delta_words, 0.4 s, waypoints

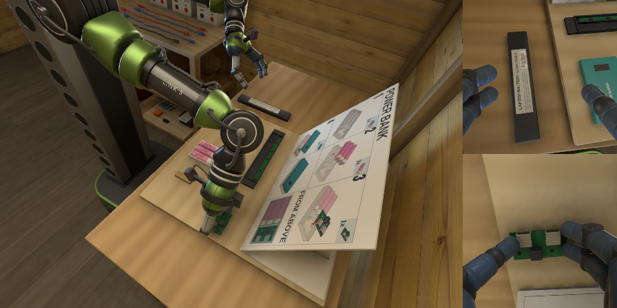R 11 513 229, 0 100 0, 46 0 89, 39, tips 0 -28 145, 12 28 147, -12 28 147. L 111 435 689, 53 71 -46, -66 0 -76, 80, tips 0 49 145, 12 -48 146, -12 -48 147. Base. Camera 555, 6 77 63, 100 -8 0

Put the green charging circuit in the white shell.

R right 1 up 25 away 17 tipnear 1 cw 17 tipright 4 close 15t500509498i500492498m500492498 L away 1 close 1t500500500i500500500m500500500 B500500500
